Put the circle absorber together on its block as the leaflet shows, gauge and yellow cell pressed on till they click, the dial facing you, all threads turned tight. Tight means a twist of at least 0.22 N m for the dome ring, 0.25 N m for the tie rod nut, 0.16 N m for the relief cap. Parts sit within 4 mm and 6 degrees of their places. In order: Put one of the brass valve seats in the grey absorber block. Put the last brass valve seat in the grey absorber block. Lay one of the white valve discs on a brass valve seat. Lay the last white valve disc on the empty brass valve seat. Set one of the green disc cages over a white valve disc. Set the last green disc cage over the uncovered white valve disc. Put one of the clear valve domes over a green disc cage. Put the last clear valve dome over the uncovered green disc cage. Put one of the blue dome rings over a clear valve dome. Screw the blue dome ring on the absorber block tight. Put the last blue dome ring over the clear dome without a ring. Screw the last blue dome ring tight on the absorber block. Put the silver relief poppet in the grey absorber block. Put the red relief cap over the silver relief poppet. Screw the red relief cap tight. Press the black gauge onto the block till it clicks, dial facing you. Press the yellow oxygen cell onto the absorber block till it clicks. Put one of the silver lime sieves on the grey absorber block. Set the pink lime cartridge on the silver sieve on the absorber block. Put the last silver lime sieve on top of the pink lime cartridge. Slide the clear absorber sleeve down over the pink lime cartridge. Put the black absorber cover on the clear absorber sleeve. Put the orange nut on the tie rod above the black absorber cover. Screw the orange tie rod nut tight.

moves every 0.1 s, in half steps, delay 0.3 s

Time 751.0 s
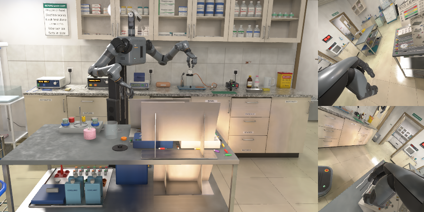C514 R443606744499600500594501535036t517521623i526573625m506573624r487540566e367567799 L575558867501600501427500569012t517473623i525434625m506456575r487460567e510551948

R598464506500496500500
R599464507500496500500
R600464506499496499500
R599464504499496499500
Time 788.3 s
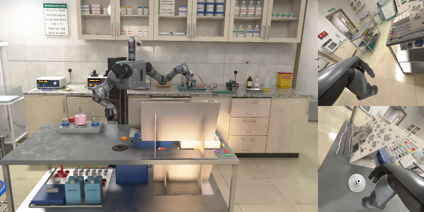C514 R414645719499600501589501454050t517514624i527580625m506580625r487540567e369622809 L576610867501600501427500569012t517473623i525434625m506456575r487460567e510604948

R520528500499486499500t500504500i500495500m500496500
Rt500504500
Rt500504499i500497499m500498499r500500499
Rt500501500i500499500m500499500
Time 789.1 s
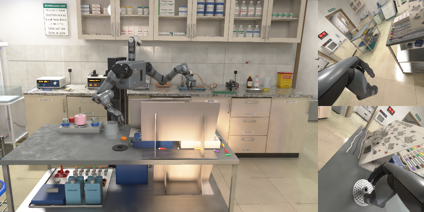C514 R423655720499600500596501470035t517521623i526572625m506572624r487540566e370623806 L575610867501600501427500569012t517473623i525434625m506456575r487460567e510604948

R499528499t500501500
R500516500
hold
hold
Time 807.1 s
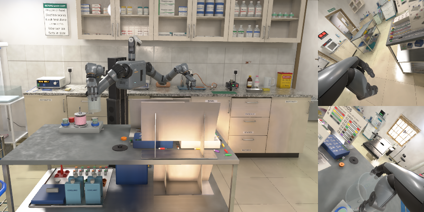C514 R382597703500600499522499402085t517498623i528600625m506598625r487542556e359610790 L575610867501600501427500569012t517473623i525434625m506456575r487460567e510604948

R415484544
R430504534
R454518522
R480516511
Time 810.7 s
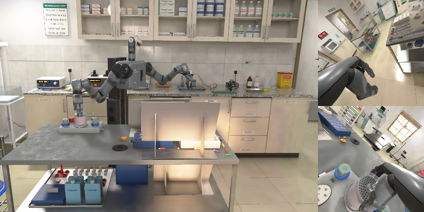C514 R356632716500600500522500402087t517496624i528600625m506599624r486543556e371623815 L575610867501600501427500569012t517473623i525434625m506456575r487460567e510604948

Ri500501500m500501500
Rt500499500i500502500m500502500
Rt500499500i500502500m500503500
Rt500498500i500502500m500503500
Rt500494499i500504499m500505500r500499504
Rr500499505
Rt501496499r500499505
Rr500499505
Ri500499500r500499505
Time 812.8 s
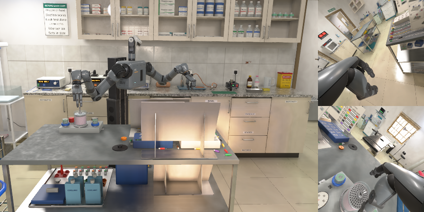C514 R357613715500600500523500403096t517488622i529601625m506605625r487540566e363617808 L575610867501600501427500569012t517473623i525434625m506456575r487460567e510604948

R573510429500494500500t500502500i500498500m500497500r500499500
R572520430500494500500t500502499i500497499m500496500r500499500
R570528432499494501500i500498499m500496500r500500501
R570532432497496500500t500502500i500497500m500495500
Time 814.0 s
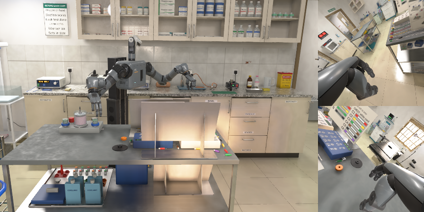C514 R401623672500600501536501407071t517503624i528590625m506590625r487540567e372613770 L575610867501600501427500569012t517473623i525434625m506456575r487460567e510604948

R564550437499494499500t500499500i500499500m500499500r500500501
R566550439499494499500t500505500i500498500m500498500r500500499
R567552437497494500500t500501500i500498500m500498500r500500499
R564554437497494500500t500503500i500495500m500495500r500500501
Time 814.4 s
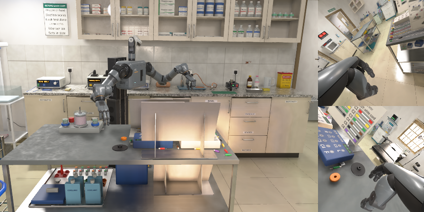C514 R415633657499600501539501408063t517507624i527586625m506586625r487540567e382612759 L575610867501600501427500569012t517473623i525434625m506456575r487460567e510604948

R564554437499494499500t500503500i500495500m500495500r500500501
R560550444497494497500i500495500m500495500
R550542454496494499500t500504500i500495500m500495500
R534530469497496500500t500503500i500496500m500495500
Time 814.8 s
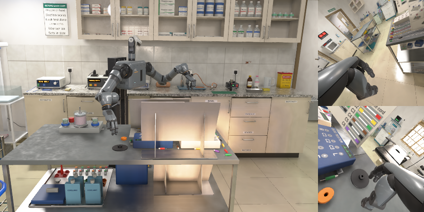C514 R429645643499600501543502410057t517510624i527583625m506583625r487540567e396608747 L575610867501600501427500569012t517473623i525434625m506456575r487460567e510604948

R514512486t500504500m500497500
R504504499t500504500
Ri500498500m500498500
Rt500507499i500495499m500496499r500500498
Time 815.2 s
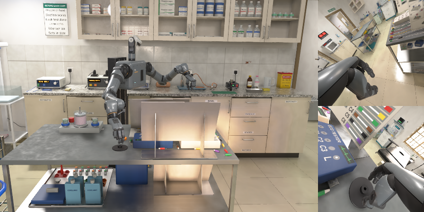C514 R438652635499600501546501411048t517513624i526578625m506577625r487540567e406604742 L576610867501600501427500569012t517473623i525434625m506456575r487460567e510604948

Rt500501500i500499500m500501500r500500499
Ri500501500m500502500r500500501
Rr500500501
hold
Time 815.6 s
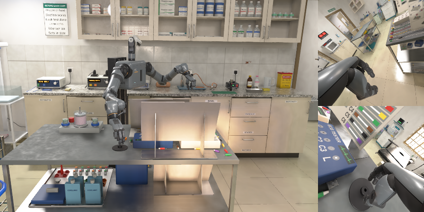C514 R439653635500600500547500411040t517518624i526575625m506574624r487540566e407604742 L575610867501600501427500569012t517473623i525434625m506456575r487460567e510604948

hold
R500518500
R499534501
R500536500
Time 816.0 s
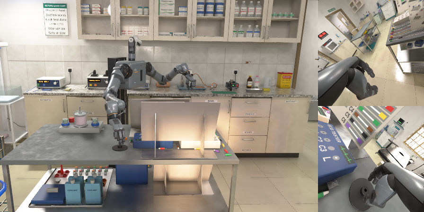C514 R439653635500600500547500411042t517518624i526576625m506576624r487540567e407604742 L575610867501600501427500569012t517473623i525434625m506456575r487460567e510604948

R500528500
R500516500
hold
hold
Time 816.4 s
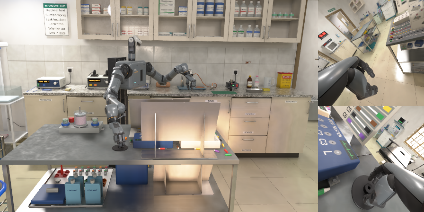C514 R439660635500600500547500412042t517518624i526576625m506576624r487540567e409605742 L575610867501600501427500569012t517473623i525434625m506456575r487460567e510604948

Rt500504499i500498500m500498500
R500502500t500507499i500495500m500495500
Rt500506500
Ri500495500m500496500
Rt500503500i500495500m500496500
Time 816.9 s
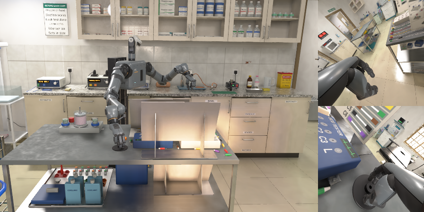C514 R439661635500600500547500411037t517520623i526574625m506574624r487540567e409605742 L575610867501600501427500569012t517473623i525434625m506456575r487460567e510604948

Rt500504500i500495500m500496500
Rt500505500i500495500m500496500
Ri500495500m500496500
Rt500505500i500501500m500496500
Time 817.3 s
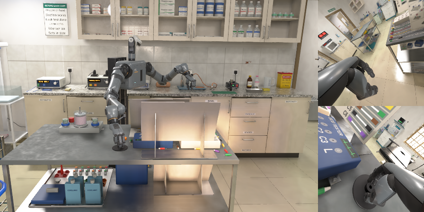C514 R439660635500600500547500411028t517524624i525567625m506569624r487540567e409605742 L575610867501600501427500569012t517473623i525434625m506456575r487460567e510604948

Rt500505500i500501500m500495500
Rt500503499i500497499m500499499
Rt501510497i499492498m500495498r500500498
Rt502517494i499489497m500492496r500500497
Ri499491498r500500497
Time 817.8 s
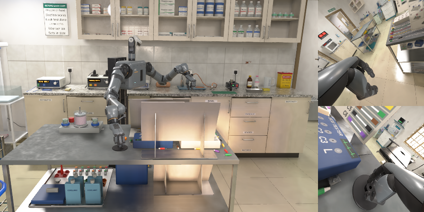C514 R439660635500600500547500412022t517528624i525566625m506566625r487540567e409605742 L575610867501600501427500569012t517473623i525434625m506456575r487460567e510604948

Rt502518495i499491498m500492497r500500497
Rr500500497
Ri499490497m500491497r500500497
Rt502518494r500500497
hold
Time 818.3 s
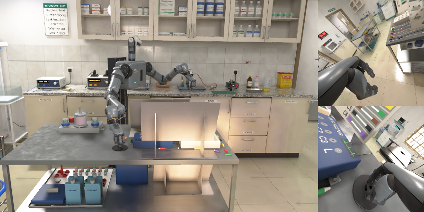C514 R439661635500600500547500412019t517530623i525564625m506565624r487540563e409605742 L575610867501600501427500569012t517473623i525434625m506456575r487460567e510604948

R499498501r500501497
R493486507
R486468514
R467452532r500501499
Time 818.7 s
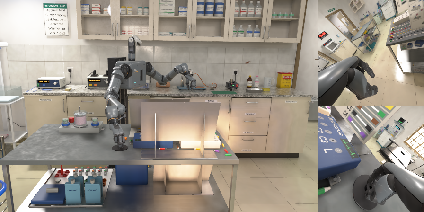C514 R439660635500600500547500412019t517530623i525564625m506565624r487540559e409605742 L575610867501600501427500569012t517473623i525434625m506456575r487460567e510604948

R448444550
R440442559
R437440561
R437442561
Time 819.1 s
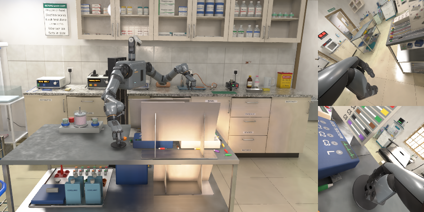C514 R433653640499600500546500411019t517530623i525564625m506565624r487542557e396609748 L576610867501600501427500569012t517473623i525434625m506456575r487460567e510604948

R437442561
R437444561
R436444563
R436444563
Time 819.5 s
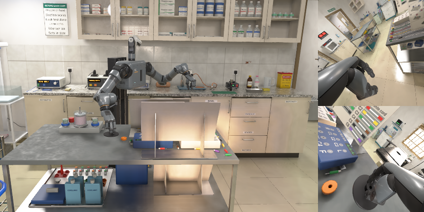C514 R420640653500600499546499411019t517530623i525564625m506565624r487542557e381612759 L575610867501600501427500569012t517473623i525434625m506456575r487460567e510604948

R434446564
R434448564
R436450563
R436450563
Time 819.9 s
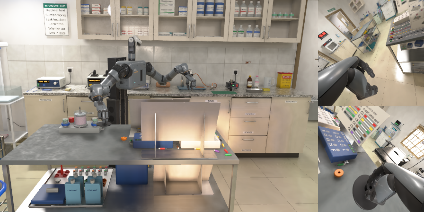C514 R406628667500600499546499411019t517530623i525564625m506565624r487542557e370612770 L575610867501600501427500569012t517473623i525434625m506456575r487460567e510604948

R434452564
R433454566
R431456567
R430460568
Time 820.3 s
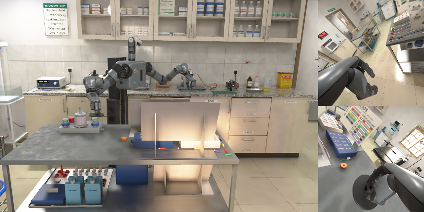C514 R391617681500600499546500411019t517530623i525564625m506565624r487542557e363611781 L575610867501600501427500569012t517473623i525434625m506456575r487460567e510604948

R428464570
R428472570
R428480570
R431496567
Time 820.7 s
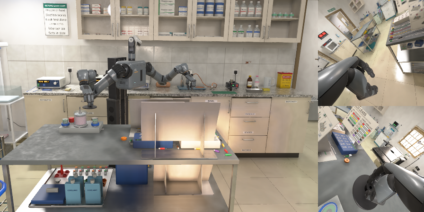C514 R376608696500600499546500411019t517530623i525564625m506565624r487542557e358610792 L575610867501600501427500569012t517473623i525434625m506456575r487460567e510604948

R438514560
R456532543
R476538524
R490526510500500500500t501517494r500501499
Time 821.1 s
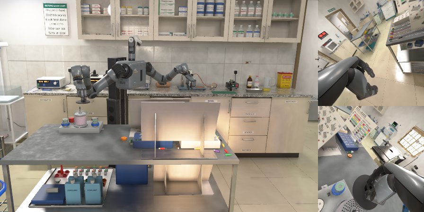C514 R361606711500600500547500411019t517530623i525564625m506565624r487542557e357611804 L575610867501600501427500569012t517473623i525434625m506456575r487460567e510604948

hold
hold
R500498500
hold
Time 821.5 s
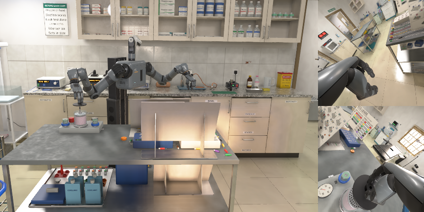C514 R356612716500600500547500412019t516529623i525564625m506565624r486543556e359613808 L575610867501600501427500569012t517473623i525434625m506456575r487460567e510604948

hold
R499498499
hold
hold
hold
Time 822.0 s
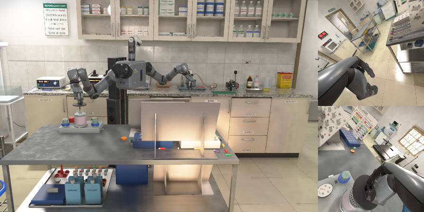C514 R356612716500600500547500412019t516529623i525564625m506565624r486543556e359613808 L575610867501600501427500569012t517473623i525434625m506456575r487460567e510604948

R500508500500500497500
R500518500
R500522500
R500520500
hold
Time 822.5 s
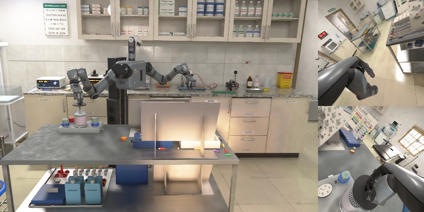C514 R356613716501600500547499412019t516529623i525564625m506565624r486543556e360613808 L575610867501600501427500569012t517473623i525434625m506456575r487460567e510604948

R499502501
hold
hold
R500514500
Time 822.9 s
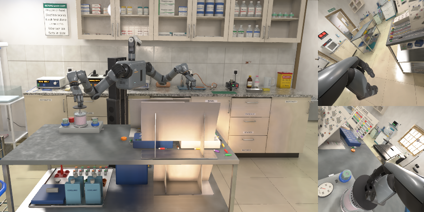C514 R356616716501600500547499412019t516529623i525564625m506565624r486543556e361614809 L575610867501600501427500569012t517473623i525434625m506456575r487460567e510604948

R500530500t503518495m500491496
R501532501
R501524501
R500518500
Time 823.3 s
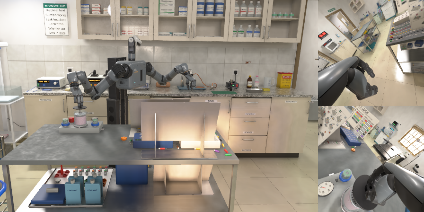C514 R355619716501600500547499412019t516529623i525564625m506565624r486543556e362615810 L575610867501600501427500569012t517473623i525434625m506456575r487460567e510604948

R500514500
hold
hold
R500500500
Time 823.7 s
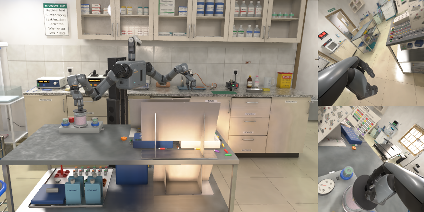C514 R356624716501600500547499412019t517529623i525564625m506565624r486543556e364617812 L575610867501600501427500569012t517473623i525434625m506456575r487460567e510604948

hold
Rt502513497i499493498m500493498
Rt501505499i500497499m500498499
Rt500499500i500501500m500501500
Rt500499500i500501500m500501500
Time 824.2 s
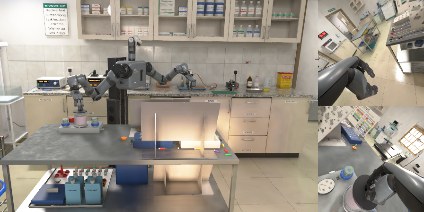C514 R356624716501600500547499412019t517529623i525564625m506565624r486543556e364617812 L575610867501600501427500569012t517473623i525434625m506456575r487460567e510604948

Rt500498500i500502500m500502500
Rt500498500i500502500m500502500
Rt500494500i501506500m500506500r500499502
Rt500493500i501506500r500499505
Rt500493500r500499505
Rt500494500r500499505
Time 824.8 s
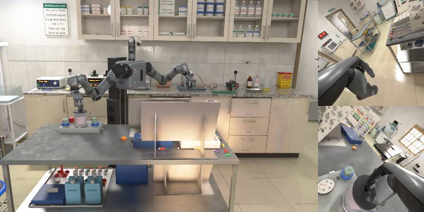C514 R356624716501600500547499412027t516525623i525568625m506569624r486543556e364617812 L575610867501600501427500569012t517473623i525434625m506456575r487460567e510604948

R500498500t501497500r500499505
R500480500t501500500r500499505
R500460500t500502500
R504450499500496500500
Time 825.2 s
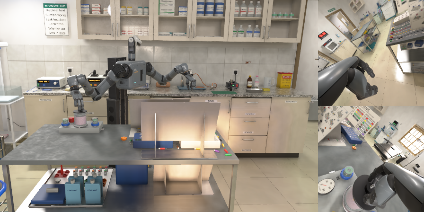C514 R356624716501600500547499412038t517518623i526573625m506573624r487541563e364617812 L575610867501600501427500569012t517473623i525434625m506456575r487460567e510604948

R511450494500490500500t500501500i500501500m500501500
R533460482500476500500
R557472467500464500500t500499500i500502500m500502500e488486445
R578488454500458500500
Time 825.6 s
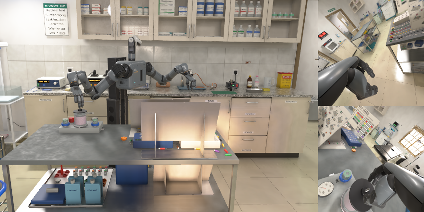C514 R357614716501600500550499413037t517520623i526573625m506573624r487541566e360613808 L575610867501600501427500569012t517473623i525434625m506456575r487460567e510604948

R588500447500456500500t500498500i500502500m500502500
R594510448497456500500
R593516449497458500500
R593520449500460500500t500499500m500501500
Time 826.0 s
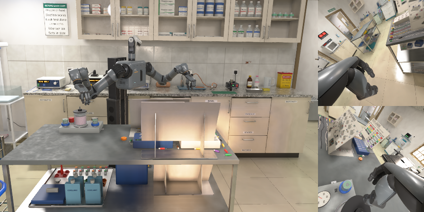C514 R373611706501600500574499433040t517519623i526575625m506575624r487541566e358610795 L575610867501600501427500569012t517473623i525434625m506456575r487460567e510604948

R591524447500462500500t500498500i500501500m500502500
R590530449499462499500m500501500
R588534450497460500500i500502500m500501500
R587538452497460500500
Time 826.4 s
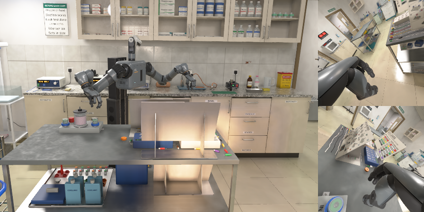C514 R393615695500600500591500459043t517517623i526576625m506576625r487541566e361608780 L575610867501600501427500569012t517473623i525434625m506456575r487460567e510604948

R585540453499462501500t500499500i500502500m500501500
R585544453500462500500m500501500
R583550453499462499500t500498500m500502500
R578556454497460500500i500501500
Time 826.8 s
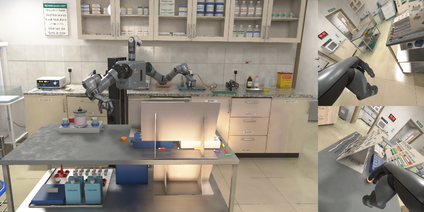C514 R410623685500600500599500485045t517516623i526578625m506577625r487541566e367606768 L575610867501600501427500569012t517473623i525434625m506456575r487460567e510604948

R576562457497460500500t500498500i500502500m500502500
R570570463499460499500
R563576467499458499500
R543568475497464500500t500499500
